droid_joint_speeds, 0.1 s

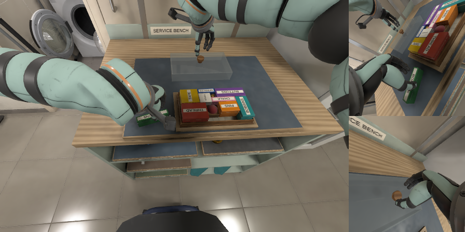R joints 124 37 -103 59 -128 97 -115, 723 -141 112, 0 0 -100, 70 -71 0, 42, tips 13 12 105, 17 67 105, 3 67 105. L joints 107 52 -73 131 92 -102 120, 463 24 85, 2 0 -100, -95 30 -2, 32, tips 13 -17 105, 17 -62 105, 4 -62 105. Torso joints 117. Base. Head -3 39. Camera 237 -5 402, 55 -4 -84, -5 -100 2

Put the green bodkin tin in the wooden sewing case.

[0.00, 0.00, 0.00, 0.00, 0.00, 0.00, 0.00, 0.48, 0.000, 0.000, 0.000, 0.000, 0.000, 0.000, 0.000, 0.000, 0.000, 0.27, 0.03, -0.26, 0.06, 0.29, -0.36, 0.88, 0.59, 0.000, 0.000, 0.000, 0.000, 0.000, 0.000, 0.000, 0.000, 0.000, 0.000, 0.000, 0.000, 0.00, 0.00, 0.00]
